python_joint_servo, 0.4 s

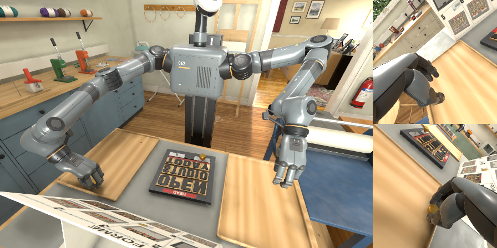R joints 69 41 -60 44 115 -81 -85, 672 -224 28, 0 0 -100, -9 100 0, 20, tips 17 27 123, 25 63 125, 6 63 124, -13 40 66. L joints 45 113 -65 130 63 -34 52, 513 388 113, 0 0 -100, -100 1 0, 39, tips 16 -18 124, 26 -74 125, 6 -75 125, -13 -40 66. Torso joints 658. Base. Camera 945 201 538, -80 -23 -55, -29 96 2
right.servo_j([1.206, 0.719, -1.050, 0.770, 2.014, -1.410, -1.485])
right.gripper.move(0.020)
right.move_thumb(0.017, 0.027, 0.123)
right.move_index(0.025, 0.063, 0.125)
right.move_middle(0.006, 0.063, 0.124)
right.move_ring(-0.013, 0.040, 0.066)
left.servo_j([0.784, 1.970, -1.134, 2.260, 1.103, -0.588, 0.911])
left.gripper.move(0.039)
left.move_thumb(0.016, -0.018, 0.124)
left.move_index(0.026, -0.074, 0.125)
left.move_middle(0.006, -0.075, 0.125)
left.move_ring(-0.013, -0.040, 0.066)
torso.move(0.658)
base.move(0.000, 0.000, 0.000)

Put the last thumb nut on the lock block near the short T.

right.servo_j([1.230, 0.763, -1.081, 0.828, 2.053, -1.407, -1.452])
right.gripper.move(0.004)
right.move_thumb(0.018, 0.037, 0.121)
right.move_index(0.024, 0.057, 0.123)
right.move_middle(0.006, 0.060, 0.123)
right.move_ring(-0.013, 0.040, 0.062)
left.servo_j([0.782, 1.972, -1.136, 2.262, 1.097, -0.586, 0.914])
left.move_thumb(0.017, -0.019, 0.124)
left.move_middle(0.006, -0.074, 0.125)
torso.move(0.659)
